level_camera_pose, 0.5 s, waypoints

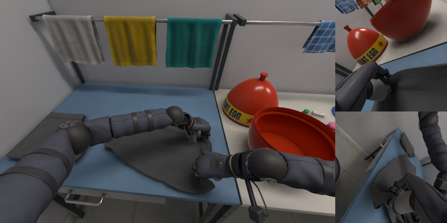R 126 499 223, 3 96 27, -98 -3 21, 2, tips 16 42 123, 20 60 126, 3 58 125, -13 54 122, -28 54 110. L 153 531 403, 15 99 5, -92 16 -35, 0, tips 14 -51 119, 22 -60 126, 4 -52 123, -13 -53 121, -28 -54 110. Base. Head 0 42. Camera 1327, 0 67 74, 100 0 0
R532625306503596527402497521002t500500500i500500500m500500500r500500500l500500500 L538633351515599505408516465000t500500500i500500500m500500500r500500500l500500500 B500500500 E500500

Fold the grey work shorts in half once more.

R531621306504597522402499521000t504529485i499479492m501492496r500499499 L536624351515599503403515480000t505481489i498521492m501504498r500501500l500501500
